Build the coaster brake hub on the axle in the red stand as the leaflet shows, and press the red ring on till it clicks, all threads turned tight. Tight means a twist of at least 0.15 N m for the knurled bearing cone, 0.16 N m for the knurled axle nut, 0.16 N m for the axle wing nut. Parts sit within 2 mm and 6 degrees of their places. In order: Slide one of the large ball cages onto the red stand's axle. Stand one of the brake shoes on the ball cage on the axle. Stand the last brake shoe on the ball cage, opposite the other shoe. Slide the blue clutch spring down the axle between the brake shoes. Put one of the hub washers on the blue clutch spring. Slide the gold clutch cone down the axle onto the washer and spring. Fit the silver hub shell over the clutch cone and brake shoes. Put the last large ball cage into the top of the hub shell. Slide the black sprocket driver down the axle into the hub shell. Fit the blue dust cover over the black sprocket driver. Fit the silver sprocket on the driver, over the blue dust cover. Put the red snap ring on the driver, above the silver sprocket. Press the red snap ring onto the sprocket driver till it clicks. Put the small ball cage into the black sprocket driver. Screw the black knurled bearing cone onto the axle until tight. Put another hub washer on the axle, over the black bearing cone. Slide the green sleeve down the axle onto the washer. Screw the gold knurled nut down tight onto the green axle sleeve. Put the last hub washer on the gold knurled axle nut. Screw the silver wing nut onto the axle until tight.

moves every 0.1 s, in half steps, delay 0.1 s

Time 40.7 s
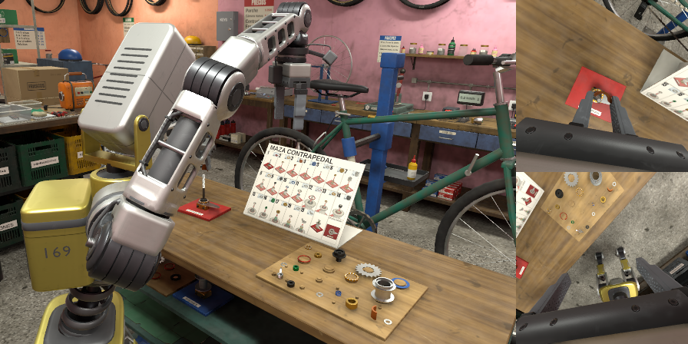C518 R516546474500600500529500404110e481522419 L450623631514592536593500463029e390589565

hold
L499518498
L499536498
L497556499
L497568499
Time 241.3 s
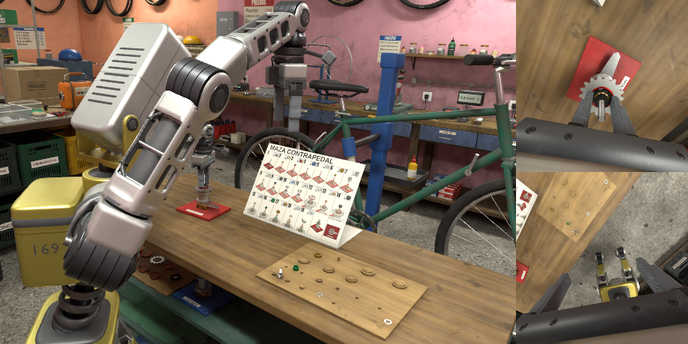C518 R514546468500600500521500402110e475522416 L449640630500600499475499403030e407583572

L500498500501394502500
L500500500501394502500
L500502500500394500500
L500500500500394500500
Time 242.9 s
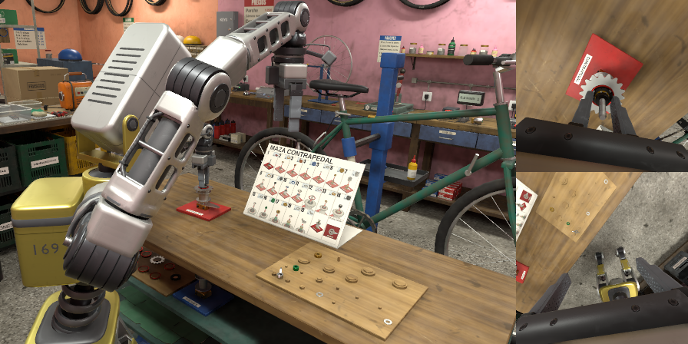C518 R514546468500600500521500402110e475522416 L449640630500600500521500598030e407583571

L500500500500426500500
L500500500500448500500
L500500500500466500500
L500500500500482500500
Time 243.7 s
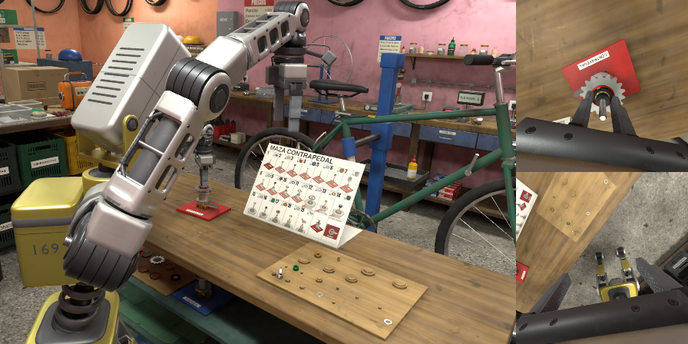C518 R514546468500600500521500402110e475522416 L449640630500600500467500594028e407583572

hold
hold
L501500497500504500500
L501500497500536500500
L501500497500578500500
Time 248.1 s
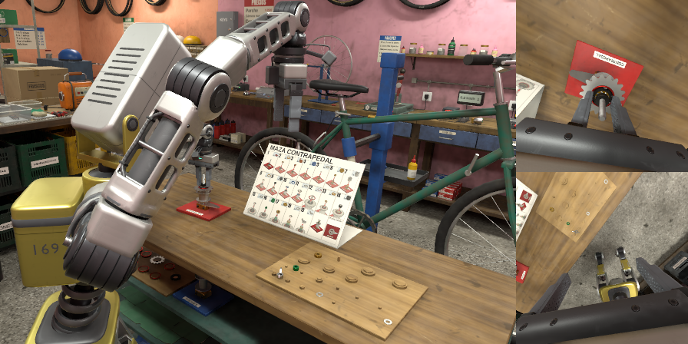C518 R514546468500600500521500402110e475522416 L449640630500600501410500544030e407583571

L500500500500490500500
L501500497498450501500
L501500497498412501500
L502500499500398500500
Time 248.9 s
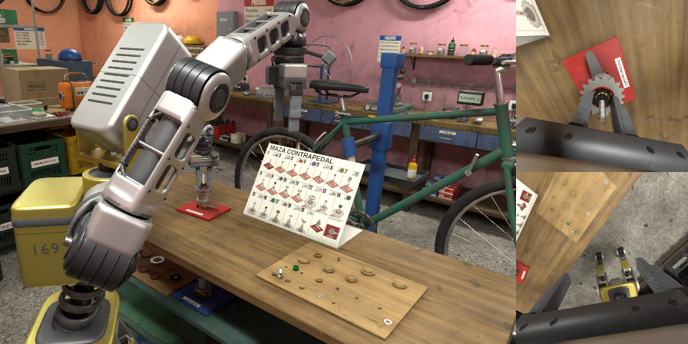C518 R514546468500600500521500402110e475522416 L449640630500600500411500454030e407583572

L500500500500394500500
L500500500500394500500
L500500500500394500500
L500500500500394500500
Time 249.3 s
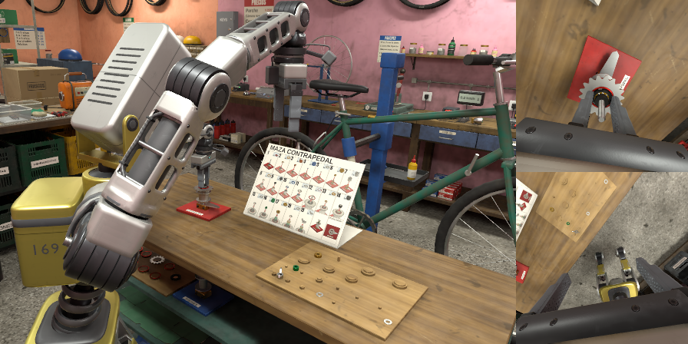C518 R514546468500600500521500402110e475522416 L449641630500600500480500402030e407584572

L500500500500394500500
L500500500500394500500
L500500500500394500500
L500500500500394500500
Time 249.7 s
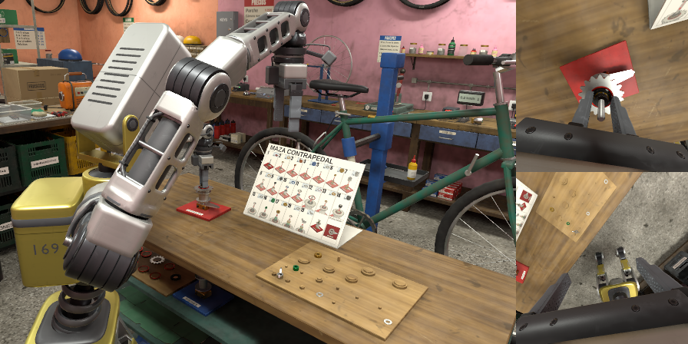C518 R514546468500600500521500402110e475522416 L449641630500600499548499412030e407584572

L500500500501394502500
L500500500501394502500
L500500500500394500500
L500500500500394500500
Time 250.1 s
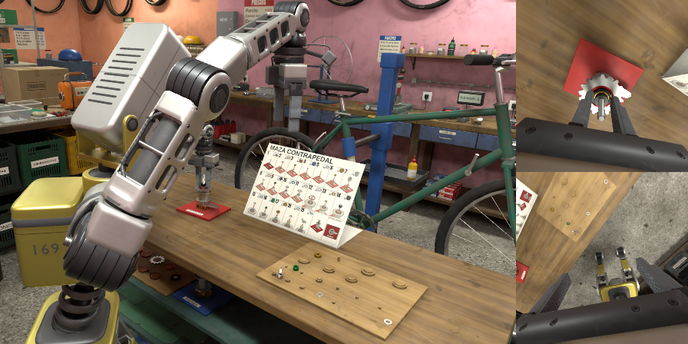C518 R514546468500600500521500402110e475522416 L449641630500600500596500473030e407583572

L500500500500394500500
L500500500500394500500
L500498500500394500500
L500500500500394500500
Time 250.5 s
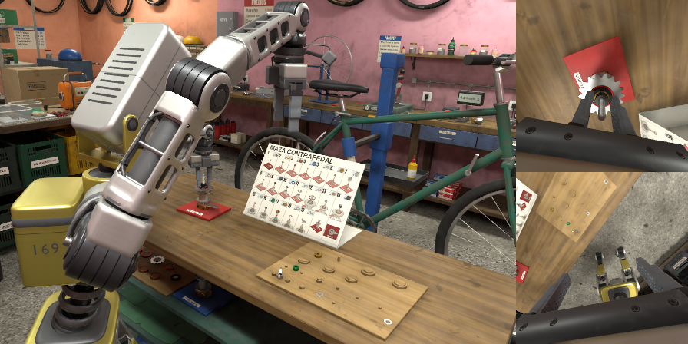C518 R514546468500600500521500402110e475522416 L449641630500600500581500558030e407583571

L500500500500394500500
L500500500500394500500
L500500500500398500500
L500500500500414500500
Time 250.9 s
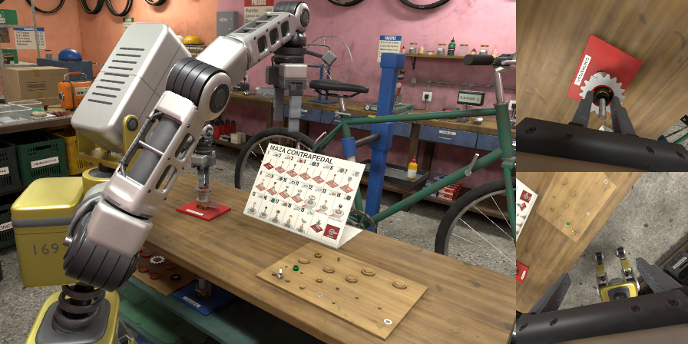C518 R514546468500600500521500402110e475522416 L449640630500600500525500597030e407583571

L500500500500432500500
L500500500500452500500
L500500500500472500500
L500500500500488500500
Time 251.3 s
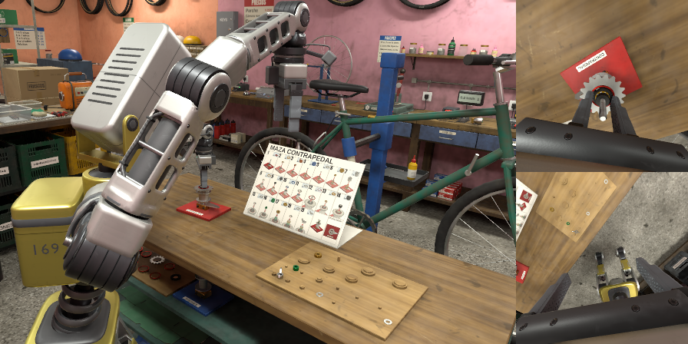C518 R514546468500600500521500402110e475522416 L449640630500600500471500596030e407583571

hold
hold
L500500500498500501470
hold
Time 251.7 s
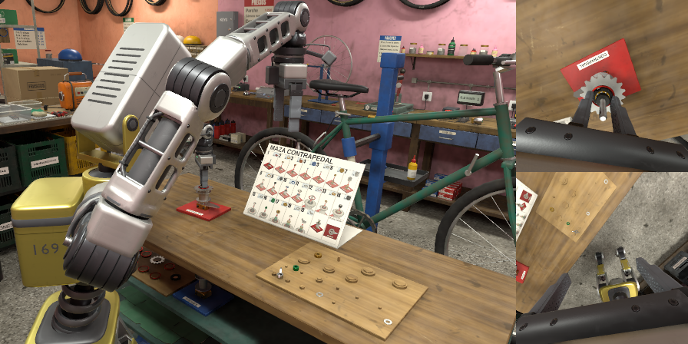C518 R514546468500600500521500402110e475522416 L449640630500600500468500595030e407583571

hold
hold
L502500499500510500500
L502500499500548500500
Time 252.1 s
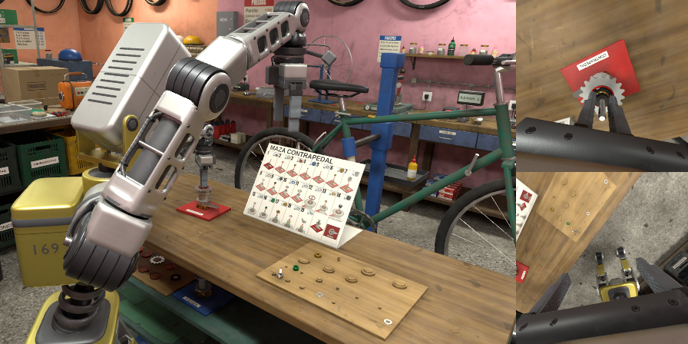C518 R514546468500600500521500402110e475522416 L449640630500600500468500595021e407584572

L502500499500586500500
L502500499499604498500
L502500499499608498500
L502500499500606500500
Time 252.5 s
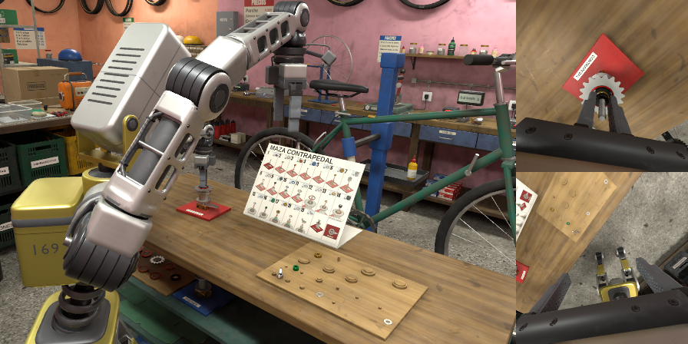C518 R514546468500600500521500402110e475522416 L449640630500600500520500598021e407584572

L502500499500606500500
L502500499499606498500
L502500499499606498500
L502500499500606500500
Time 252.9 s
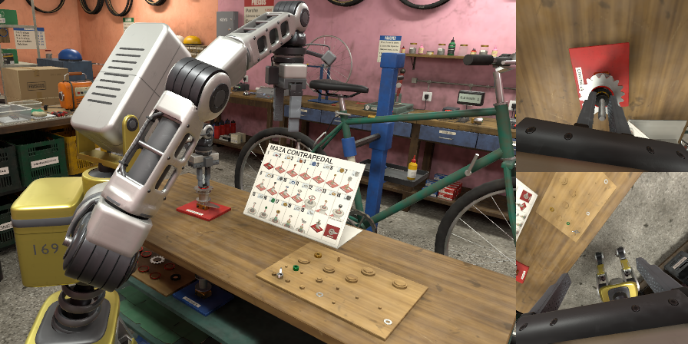C518 R514546468500600500521500402110e475522416 L449640630500600500589500545021e407583571

L502500499500606500500
L502500499500606500500
L502500499500606500500
L502500499500606500500
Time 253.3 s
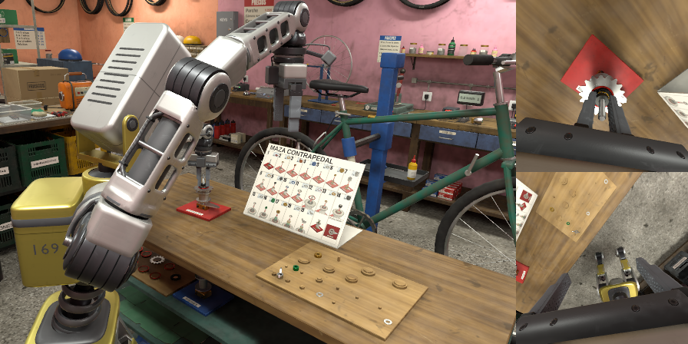C518 R514546468500600500521500402110e475522416 L449640630500600500597500478021e407583571

L502500499500606500500
L502500499500606500500
L502500499500606500500
L502500499500606500500
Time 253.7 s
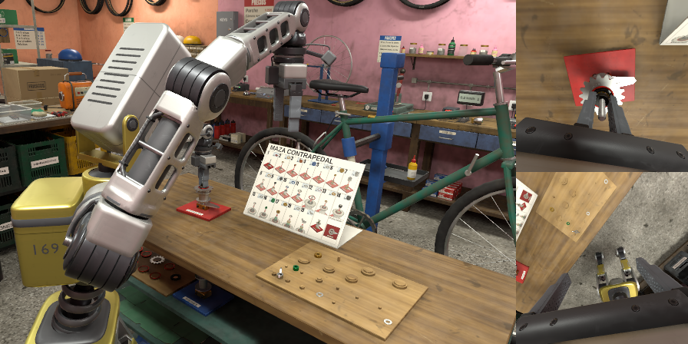C518 R514546468500600500521500402110e475522416 L449641630500600500552500415021e407583571

L502500499500606500500
L502500499500606500500
L502500499500606500500
L502500499500606500500
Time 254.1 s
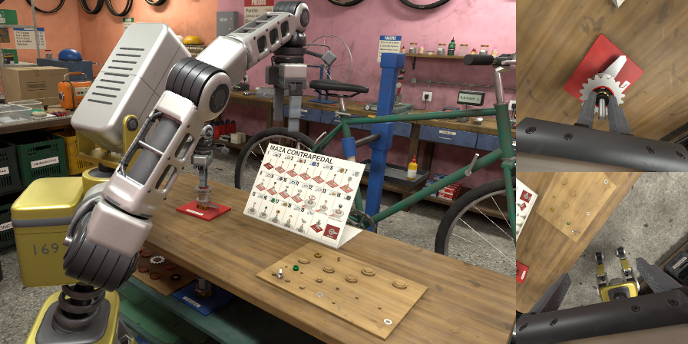C518 R514546468500600500521500402110e475522416 L449641630500600500476500403021e407583571

L503500498500606500500
L503500498500606500500
L502500499500606500500
L502500499500606500500
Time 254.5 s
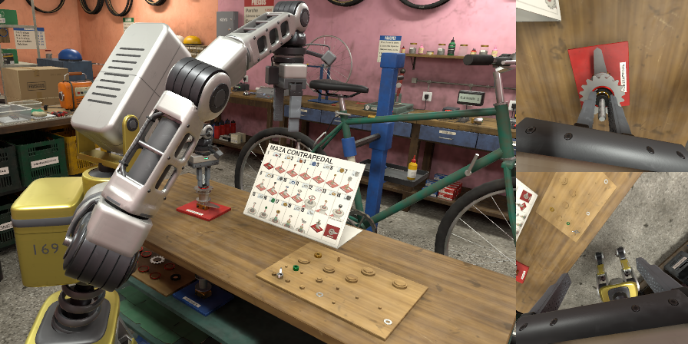C518 R514546468500600500521500402110e475522416 L449641630500600500414500449021e407583571

L502500499500602500500
L502500499500588500500
L502500499500570500500
L502500499500548500500
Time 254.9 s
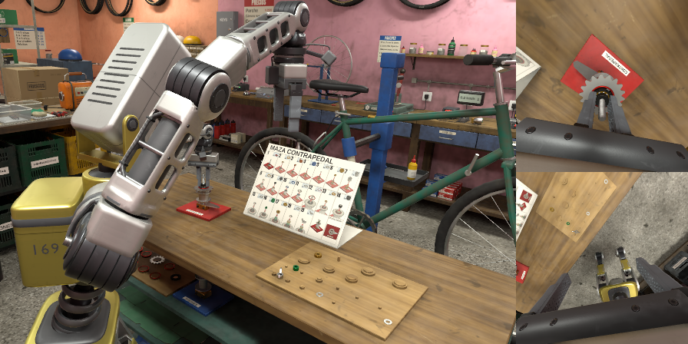C518 R514546468500600500521500402110e475522416 L449641630500600500402500520021e407583571

L502500499500528500500
L502500499500512500500
hold
hold
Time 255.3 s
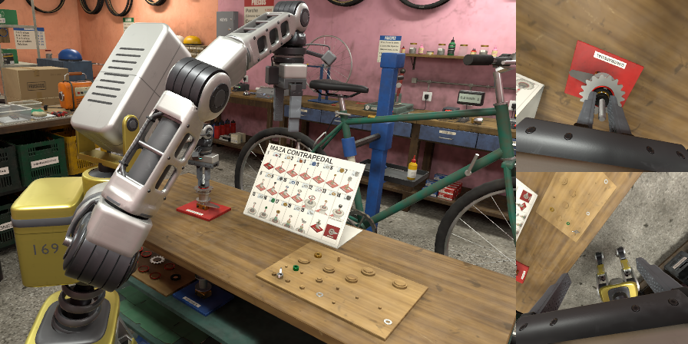C518 R514546468500600500521500402110e475522416 L449641630500600500410500544021e407583571

L501500497500500500510
L501500497500500500509
L500500500
hold
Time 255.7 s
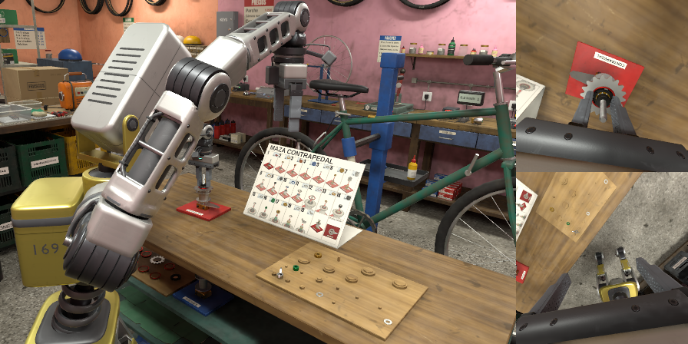C518 R514546468500600500521500402110e475522416 L449641630500600500410500544030e407583571

L500500500500488500500
L498500501500450500500
L498500501500414500500
L500500500500398500500
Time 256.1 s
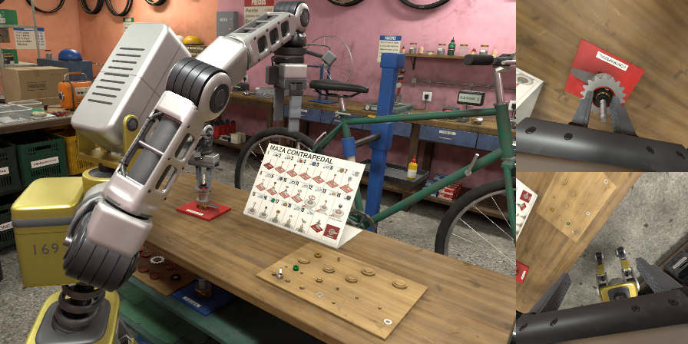C518 R514546468500600500521500402110e475522416 L449641630500600500402500521030e407583571

L500500500500394500500
L500500500500394500500
L500500500500394500500
L500500500500394500500
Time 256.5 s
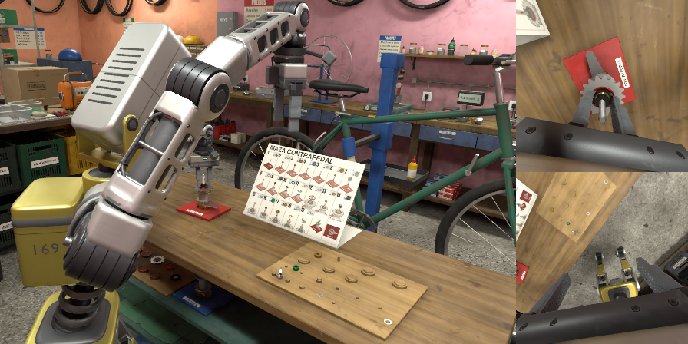C518 R514546468500600500521500402110e475522416 L449641630500600500416500445030e407583571

L500500500500394500500
L500500500500394500500
L500500500500394500500
L500500500500394500500
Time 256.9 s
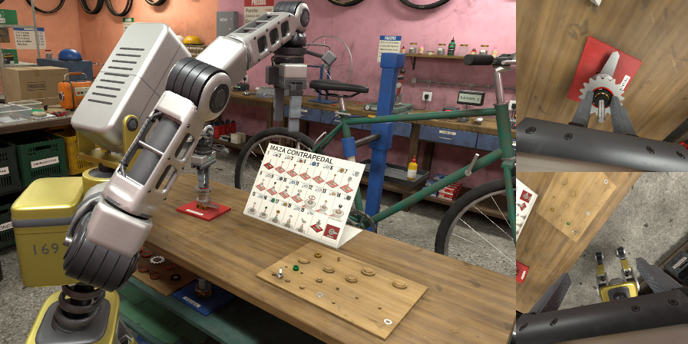C518 R514546468500600500521500402110e475522416 L449641630500600500471500404030e407583571

L500500500500394500500
L500500500500394500500
L500500500500394500500
L500500500500394500500
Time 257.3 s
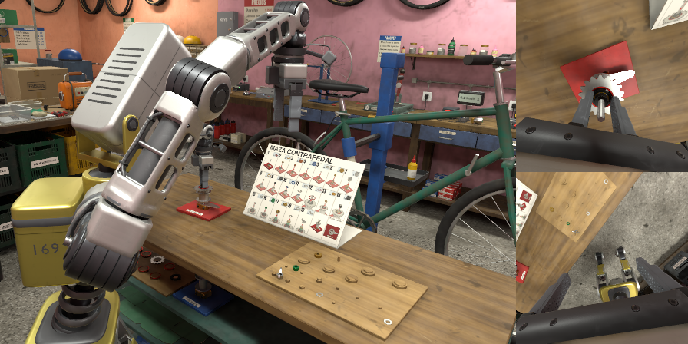C518 R514546468500600500521500402110e475522416 L449641630500600500557500418030e407584572

L500500500500394500500
L500500500500394500500
L500500500500394500500
L500500500500392500500
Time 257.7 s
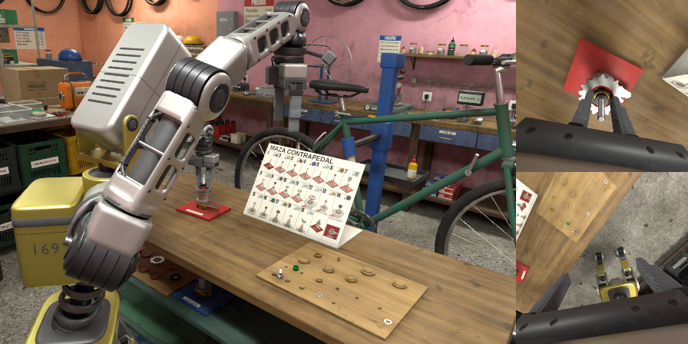C518 R514546468500600500521500402110e475522416 L449641630500600500596500473030e407584572

L500500500500392500500
L500500500500394500500
L500500500501398502500
L500500500501414502500
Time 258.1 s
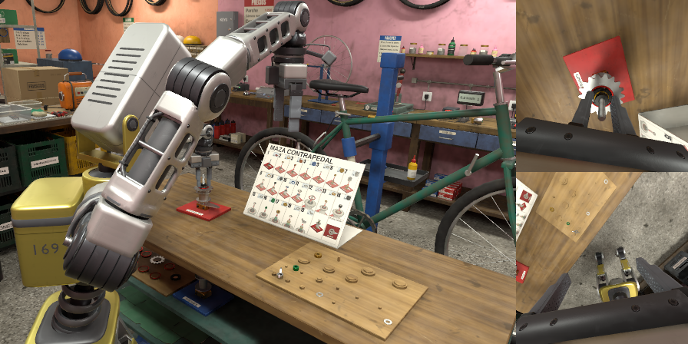C518 R514546468500600500521500402110e475522416 L449641630500600500586500551030e407584571

L500500500500432500500
L500500500500452500500
L500500500500472500500
L500500500500488500500
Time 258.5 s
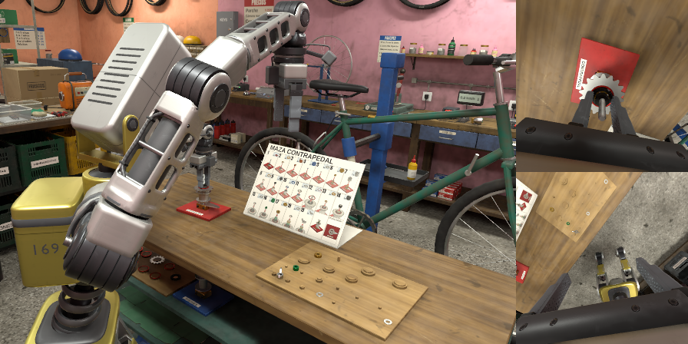C518 R514546468500600500521500402110e475522416 L449641630500600500549500587030e407584571

L500500500
hold
L500500500500500500470
hold
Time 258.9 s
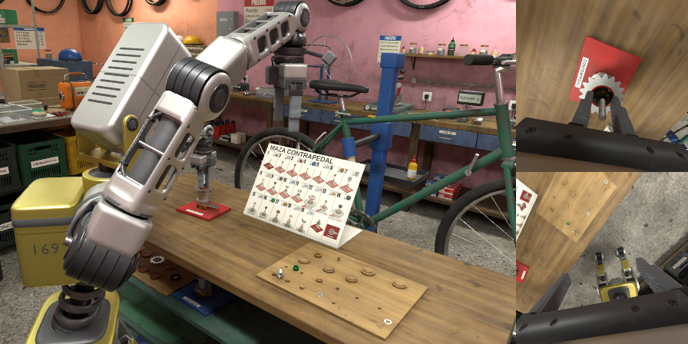C518 R514546468500600500521500402110e475522416 L449641630500600500544500590030e407584571

hold
hold
L500500500500510500500
L500500500500548500500
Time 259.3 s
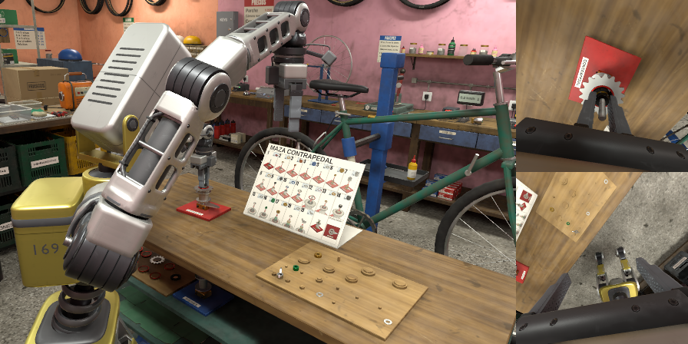C518 R514546468500600500521500402110e475522416 L449641630500600500545500590021e407584571

L500500500500586500500
L500500500500602500500
L500500500500604500500
L500500500500606500500
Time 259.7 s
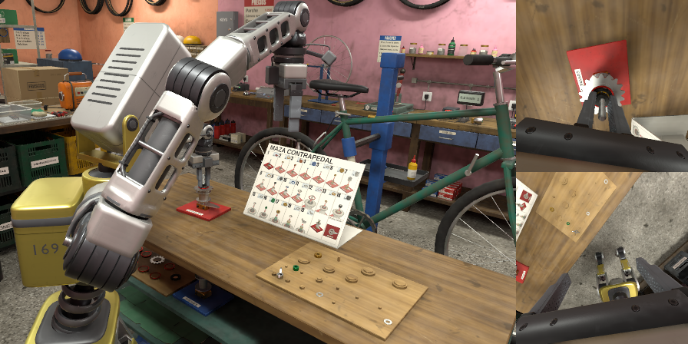C518 R514546468500600500521500402110e475522416 L449641630500600500593500538021e407583571

L500500500500606500500
L501500502500606500500
L501500502500606500500
L503500501500606500500
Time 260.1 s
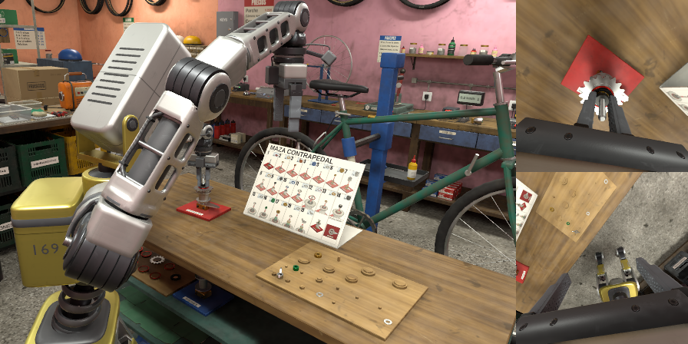C518 R514546468500600500521500402110e475522416 L449641630500600500595500470021e407583571

L503500501500606500500
L503500501500606500500
L503500501500606500500
L503500501500606500500
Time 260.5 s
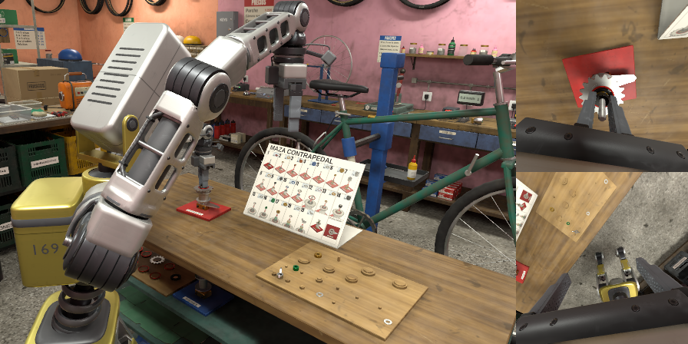C518 R514546468500600500521500402110e475522416 L449641630500600500546500411021e407583571

L504500499499606498500
L502500499499606498500
L499500498500606500500
L500500500500606500500
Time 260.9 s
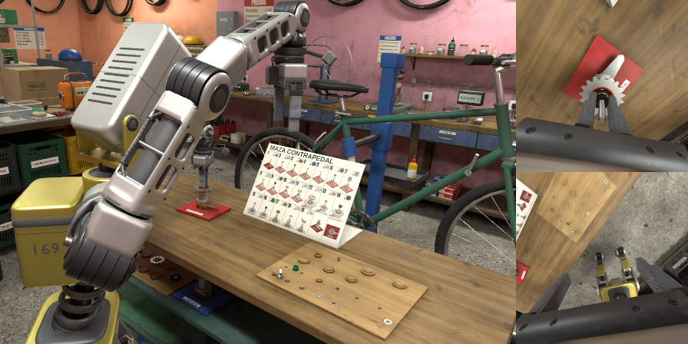C518 R514546468500600500521500402110e475522416 L449641630500600500469500405020e407584572

L500500500500606500500
L500500500500608500500
L500500500500608500500
L500500500500608500500
